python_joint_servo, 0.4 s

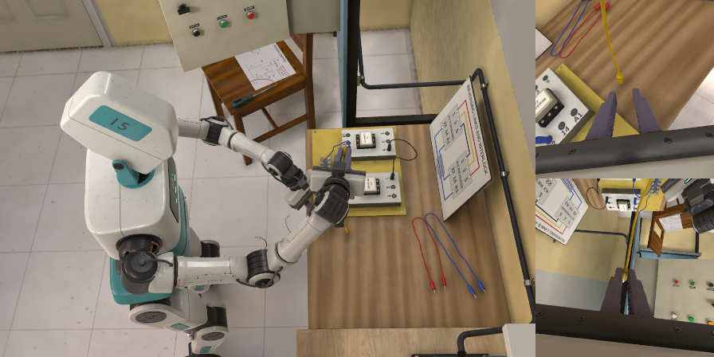R joints 70 2 -4 75 -118 99 148, 613 -19 431, 30 84 -46, -94 33 0, 10. L joints 39 19 -50 94 -145 63 -3, 575 -7 54, 51 -45 -73, -77 -62 -15, 30. Torso joints 360. Base. Camera 424 -863 1708, -1 54 -84, 98 -14 -11
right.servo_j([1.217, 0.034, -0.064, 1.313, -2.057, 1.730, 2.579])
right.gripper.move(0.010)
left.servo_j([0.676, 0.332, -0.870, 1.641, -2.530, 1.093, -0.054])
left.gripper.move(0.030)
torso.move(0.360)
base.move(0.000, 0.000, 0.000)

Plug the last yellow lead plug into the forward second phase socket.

right.servo_j([1.218, 0.034, -0.064, 1.311, -2.056, 1.729, 2.578])
right.gripper.move(0.000)
left.servo_j([0.746, 0.241, -0.908, 1.438, -2.508, 1.008, -0.164])
